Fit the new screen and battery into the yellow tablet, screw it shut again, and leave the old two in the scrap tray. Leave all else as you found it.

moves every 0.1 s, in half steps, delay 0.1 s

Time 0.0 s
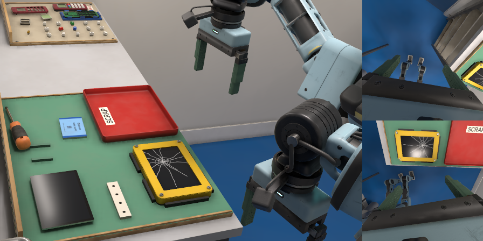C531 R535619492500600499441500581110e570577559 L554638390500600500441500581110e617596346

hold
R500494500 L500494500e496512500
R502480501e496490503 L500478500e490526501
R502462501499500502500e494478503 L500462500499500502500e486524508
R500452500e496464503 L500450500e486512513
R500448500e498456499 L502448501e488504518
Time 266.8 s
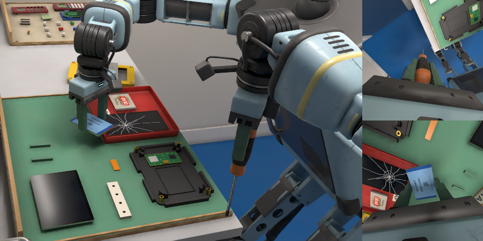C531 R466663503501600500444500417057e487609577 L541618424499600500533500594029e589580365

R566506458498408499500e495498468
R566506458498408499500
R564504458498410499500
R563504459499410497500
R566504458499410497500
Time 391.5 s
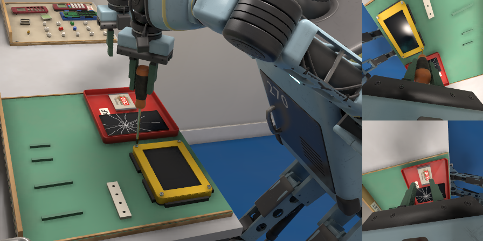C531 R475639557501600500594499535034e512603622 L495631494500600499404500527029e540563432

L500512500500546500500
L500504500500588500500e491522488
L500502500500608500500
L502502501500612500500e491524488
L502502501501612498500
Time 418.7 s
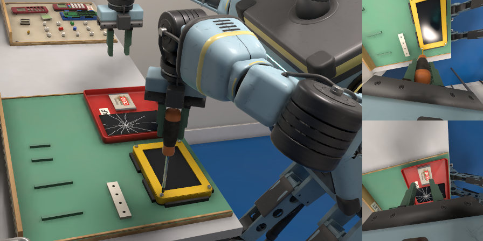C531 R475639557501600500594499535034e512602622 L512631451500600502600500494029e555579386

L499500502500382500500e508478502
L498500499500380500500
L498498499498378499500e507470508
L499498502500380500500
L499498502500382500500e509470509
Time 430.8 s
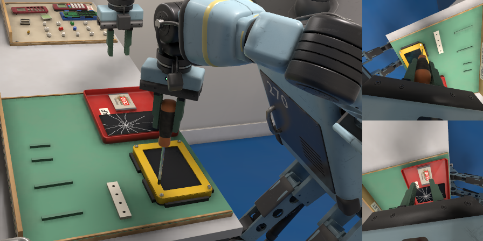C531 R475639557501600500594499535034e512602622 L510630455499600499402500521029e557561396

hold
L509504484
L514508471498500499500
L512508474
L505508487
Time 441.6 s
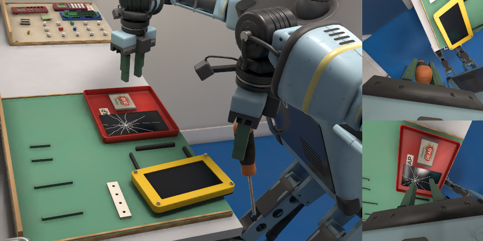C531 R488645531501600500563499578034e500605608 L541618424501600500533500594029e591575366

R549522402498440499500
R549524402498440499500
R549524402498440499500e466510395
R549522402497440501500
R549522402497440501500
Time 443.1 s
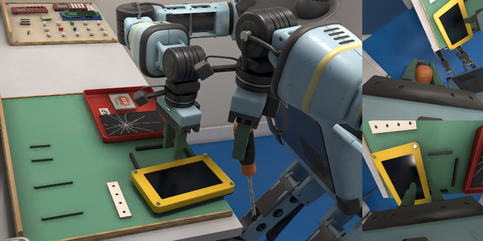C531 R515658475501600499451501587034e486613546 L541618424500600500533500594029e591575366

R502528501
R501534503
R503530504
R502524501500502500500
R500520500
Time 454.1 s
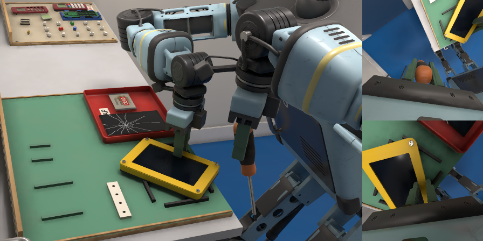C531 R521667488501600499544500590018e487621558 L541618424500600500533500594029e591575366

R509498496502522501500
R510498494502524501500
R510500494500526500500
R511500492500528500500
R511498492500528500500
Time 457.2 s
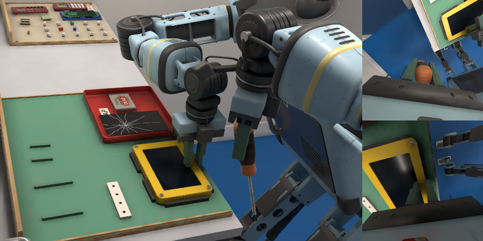C531 R529670481501600499593499536018e488623548 L541618424500600500533500594029e591575366

hold
R499498502
R502496501
R500486500
R500472500
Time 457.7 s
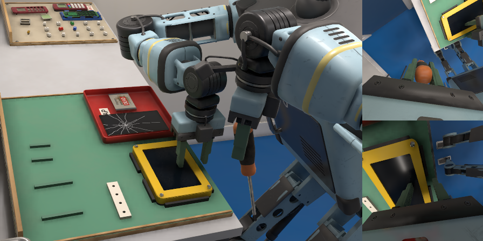C531 R528669482501600499593499536050e488622548 L541618424500600500533500594029e591575366

R497450501
R496436500498502499500
R491440500488504493500
R484452500473506483500
R477462501459508475500
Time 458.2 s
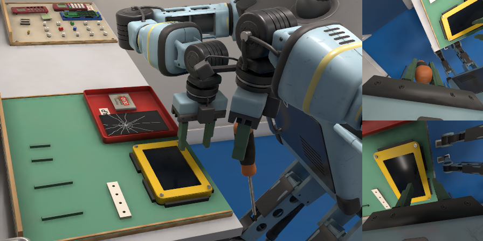C531 R528658482502600497594499535050e486616550 L541618424500600500533500594029e591575366

R472468501448510470500 L497500505
R470468502445510468500 L488500518500494500500
R470468502445510468500 L473502533500486500500
R468466501443510467500 L458504552500478500500
R467466502443510467500e553540604 L447506567498472499500
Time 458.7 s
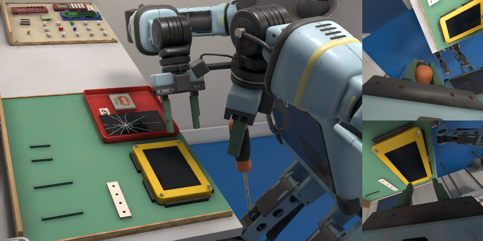C531 R520646482526583450595488530050e491627581 L538618428500600500528500596029e587573368

R466464504446510466500 L441508575500470500500
R464460503444510465500 L440508577500468500500e425472559
R464458503443510467500 L441506575500468500500e430474562
R462458507443510467500 L443506576499470502500e434476567
R464460508447510469500 L443508576499470502500e437482570
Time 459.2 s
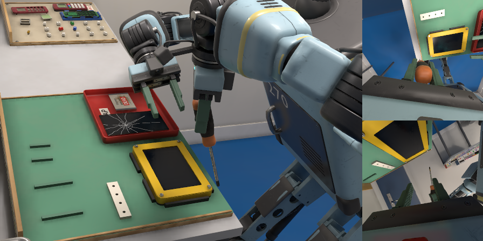C531 R510635483538536415592475530050e506638603 L523620448501600500500500600029e566566383

R468466508454508472500 L441508575500470500500e440488572
R482478504470504484500 L441506575502470501500
R493492501489502494500 L445506572502470501500
L457506558500476500500
L468504542500484500500
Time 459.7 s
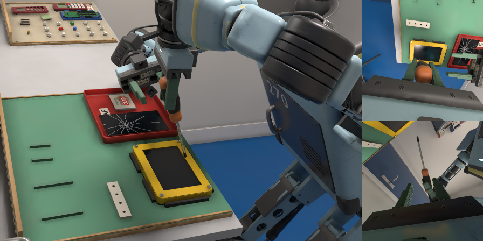C531 R502628485535499406589469534050e515650604 L508622468501600500472500596029e550564403

L484502521499492502500
L495500504
L501498498502500501500
hold
R502500496
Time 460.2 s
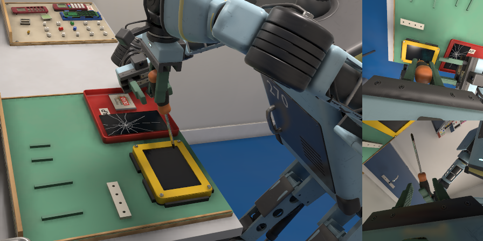C531 R503628485535499406589469534050e515650605 L504623474500600500464500593029e547564409

R509500480
R515502460
R520502447
R523502442
R522500448
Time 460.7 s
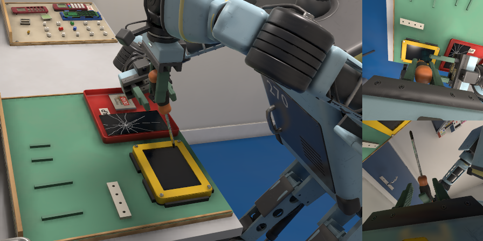C531 R505629478535499406589469534050e512651599 L504623474500600501465500593029e547564409

R515500460
R507500479
hold
hold
hold
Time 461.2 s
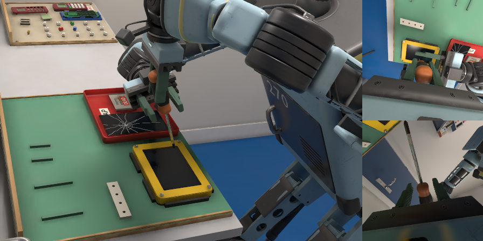C531 R509629469535499407589469534050e509652592 L504623474500600501465500594029e547564409

R500500500500500500460
R500500500500500500460
R500500500500500500460
R500500500500500500471
hold
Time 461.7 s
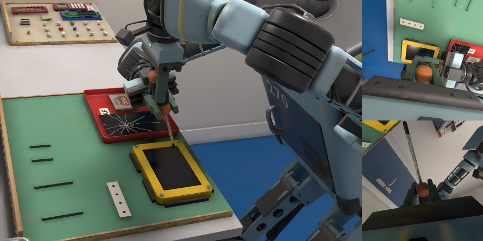C531 R509629469536499407589469534026e509652592 L504623474500600501465499594029e547564409

hold
hold
hold
L500500500500500500513
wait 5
R498500499497500505500
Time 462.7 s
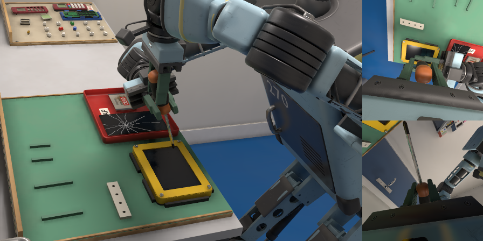C531 R509629469535499406589469534026e509652592 L504623474500600501465499594042e547564409

R494502499496500511500
R490504497495500518500
R489506496492500523500
R489506496490500526500
R488504498491500525500
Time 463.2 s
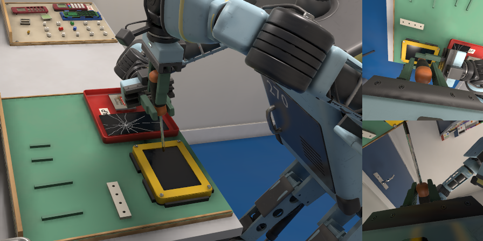C531 R507630468535500406592485535026e509654591 L504623474500600501465499594042e547564409

R490502497493500521500
R492502498495500513500
R496500500498500508500
hold
hold
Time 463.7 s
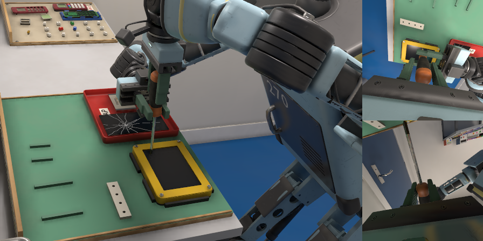C531 R504630468535501406594500535026e510655589 L504623474500600501465499594042e547564409

hold
L500500500500500500460
L500500500500500500460
L500500500500500500462
hold
R500500500
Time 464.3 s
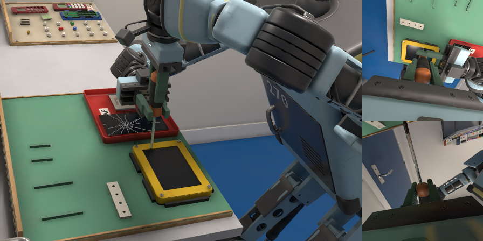C531 R505630468535501406594500535026e510655589 L504623474500600501465499594029e547564409

hold
hold
hold
hold
R500500500500500500530
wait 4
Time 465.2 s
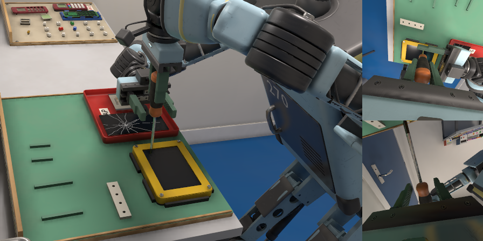C531 R505630468535501406594500535056e510655589 L504623474500600500465500594029e547564409

hold
R495500509
R491500525
R483500543
R478498557
R473492570
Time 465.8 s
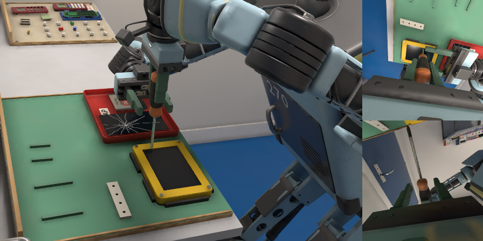C531 R502630475535501406594500535056e511655593 L504623474500600501465499594029e547564409

R471482578498500499500
R470474579 L507498499500502500500
R470472575498498499500 L523500496500508500500e510492490
R474476564 L544500490500514500500e519488478
R481482547 L565500485500514500500e528488465
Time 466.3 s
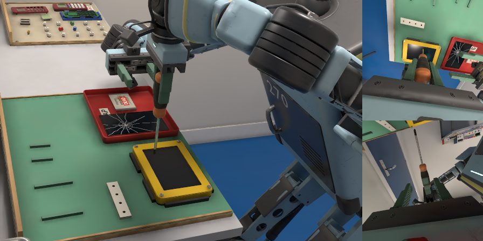C531 R495625494535500406594500535056e517650606 L506623474500600500467499594029e548563408

R489490528499500497500 L580502482501514498500e532492458
R496496511 L590506481499514497500e536492456
R499498502500500500500 L586508481500514500500
L576510482500514500500
L557514488499514497500
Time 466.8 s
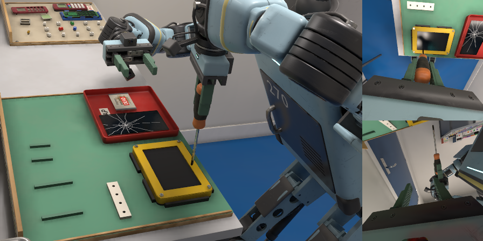C531 R492623501535499406594499535056e519647610 L529625468499600500481499598029e556561397

L535520494499514497500
L515518497500512500500
hold
hold
hold
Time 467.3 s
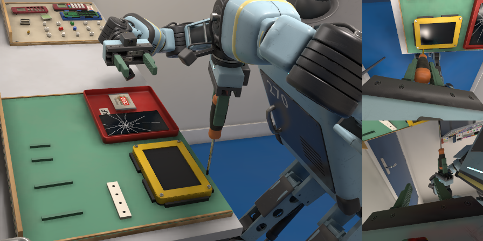C531 R492623501535499406594499535056e518647610 L535628466500600500491500600029e558563393

L507504483
L511508467497500501500
L509508471
L505508487
L502512496
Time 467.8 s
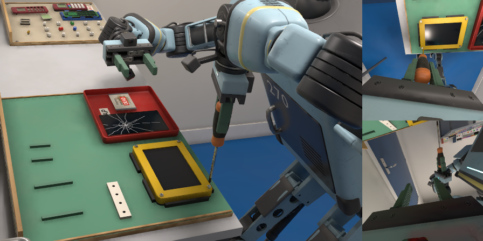C531 R492623500535499406594499535056e518647610 L537630461500600499491501600029e561564389

L501516498500508500500e498502504
L500510500500548500500e496510495
L500510500500590500500e488526493
L498512499500612500500e483540489
L498512499502618501500e485542490
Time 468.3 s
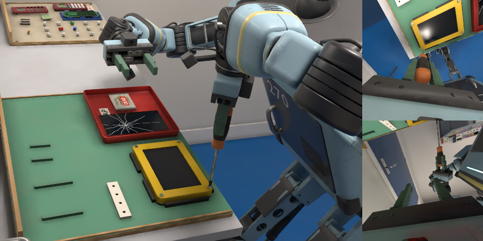C531 R492623501535499406594499535056e518647610 L537631461499600499535501594029e560566388

L498512499502618501500e487538491
L498512499502616501500e489536492
L498512499502616501500e490538490
L498512499501616503500e488540493
R498500499 L498512499501616503500e489536496
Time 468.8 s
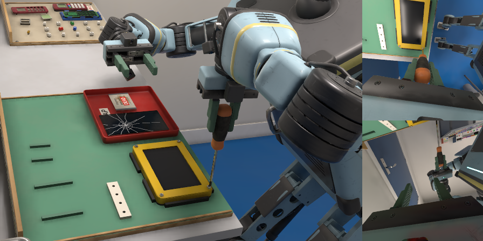C531 R492623501535499406594499535056e518647610 L537631461499600500599500514029e557575386

L498512499502618501500e490532497
L497512501502616501500
L497512501501616503500
L497512501502618501500e488534500
L497512501502618501500e489534499
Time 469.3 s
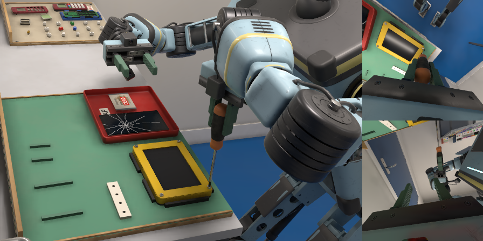C531 R492623501535499406594499535056e518647610 L537631461500600501567500426029e554584386

L499512502504618502500e491534500
L500512500504616502500e492532502
L499512502504618502500e491536500
L499512502502610501500e490534501
L497512501502570501500e495522502
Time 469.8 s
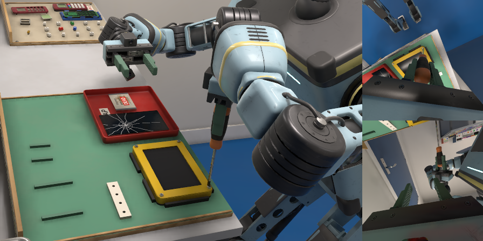C531 R492623501535499406594499535056e518648610 L537631462501600500457501410029e551590387

hold
hold
L499512502502502501500
hold
hold
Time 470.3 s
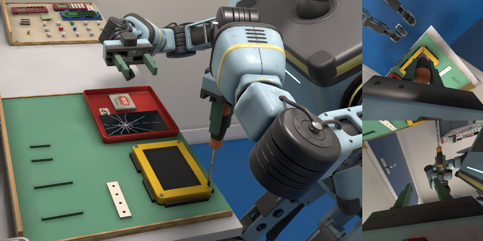C531 R492623501535499406594499535056e518647610 L537631462501600500439501421029e551592387

L498506499
L498502499
L498496499
L500492500502492501500
L500492500500452500500
L500496500498408499500e507472495
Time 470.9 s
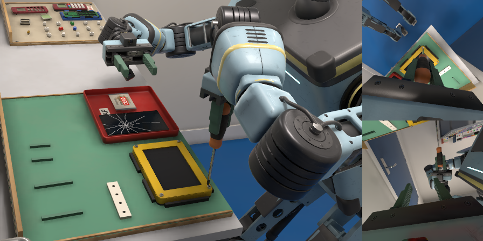C531 R492623501535499406594499535056e518647610 L537630461501600501440501420029e551592387

L500498500498388499500
L500500500500384500500
L501500498500386500500e513472498
L501500498498384499500
L500500500498384499500
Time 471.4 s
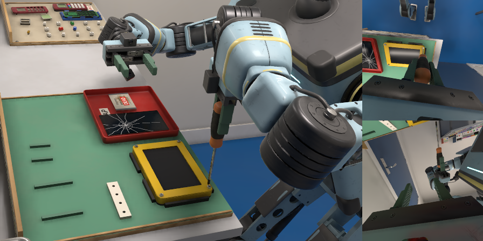C531 R492623501535499406594499535056e518647610 L537630461500600502533501406029e554585385

L500500500500384500500e513466500
L501498498500384500500
L501498498498384499500
L500500500498384499500e511466506
L499500502498386499500
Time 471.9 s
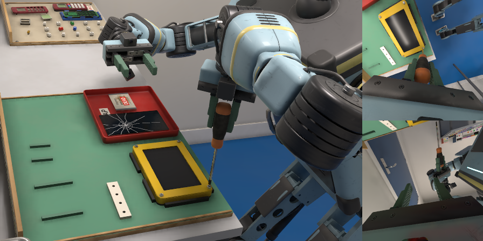C531 R492623501535499406594499535056e518647610 L537630461499600501599501485029e557577385

L502498501500384500500
L500498500500384500500e515464506
L501500498500384500500
L500500500498384499500
L500500500498382499500e513464514
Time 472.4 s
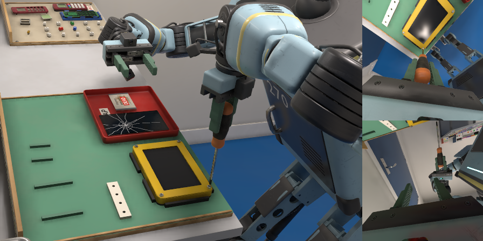C531 R492623501535499406594499535056e518647610 L537630461499600499568501573029e560568387

L499498502500392500500
L502498501500432500500
L502500501500476500500
hold
hold
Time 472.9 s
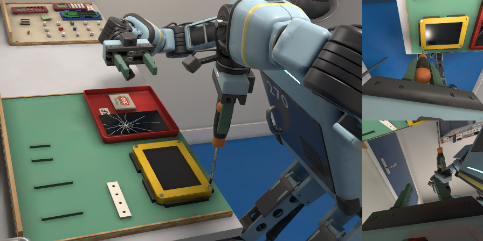C531 R492623501535499406594499535056e518647610 L537630461500600499490501600029e563561390

L500498500500470500500e496510495
L500498500500446500500
L498500499500458500500
L500500500
hold
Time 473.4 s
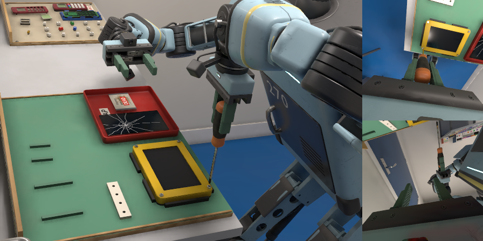C531 R492623501535499406594499535056e518647610 L537630461500600499465501594029e562562390

hold
L501508498
L501516498500508500500
L501514498501546498500
L500504500500588500500
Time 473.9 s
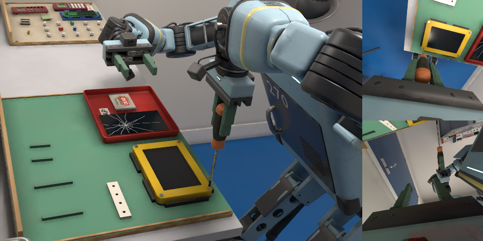C531 R492623501535499406594499535056e518647610 L537631461499600499466501594029e562563389

L500502500500608500500e488532489
L501502498501610498500
L501502498501612498500e490532490
L501502498500612500500
L501504498500610500500
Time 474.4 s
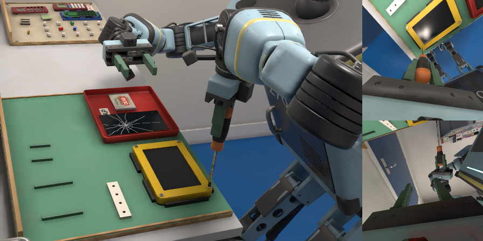C531 R492623501535499406594499535056e518647610 L537632461498600500547501588029e559571386

L501504498498612499500e489530496
L500504500498612499500
L500504500498612499500e488524500
L501504498498612499500
L501504498500610500500
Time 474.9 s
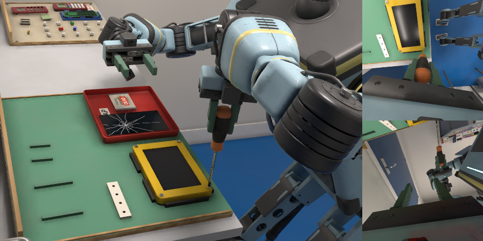C531 R492623501535499406594499535056e518647610 L537632461499600501600501493029e556579385

L501504498500610500500
L501504498499612502500e491526500
L500504500499610502500
L500504500500612500500
L498504499500612500500e490522506
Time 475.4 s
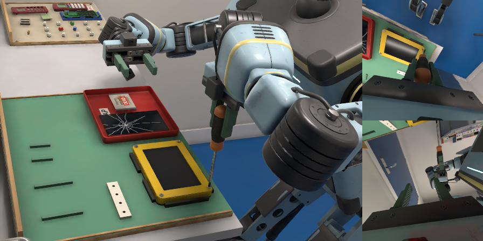C531 R492623501535499406594499535056e518647610 L537632461500600502545502411029e554587385

L500504500500612500500
L500504500499610502500
L500504500500604500500
L500504500500566500500e495510504
L500504500
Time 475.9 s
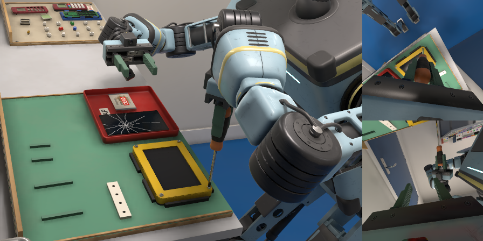C531 R492623501535499406594499535056e518647610 L537632461501600501447501415029e551594387

hold
L500504500500500500500
hold
L500502500
L498496499
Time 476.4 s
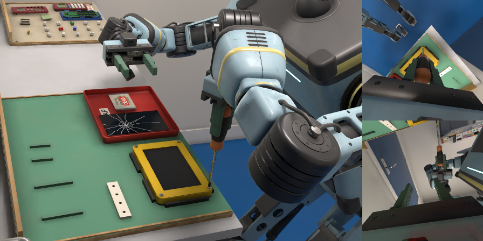C531 R492623501535499406594499535056e519647610 L537632461501600500438501421029e551594387

L497488501500490500500e507472495
L497488501500448500500e513454493
L500494500500404500500e518456492
L501498498500384500500
L501500498498382499500
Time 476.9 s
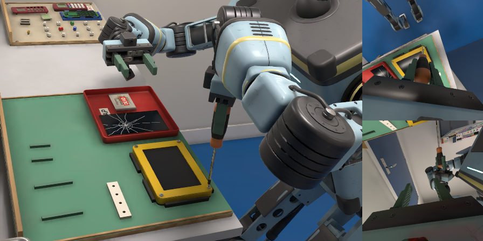C531 R492623501535499406594499535056e518647610 L537630461501600501482501402029e553586386

L500498500498380499500e513466498
L500500500500380500500
L500498500500386500500
L500498500498394499500
L498498499498390499500
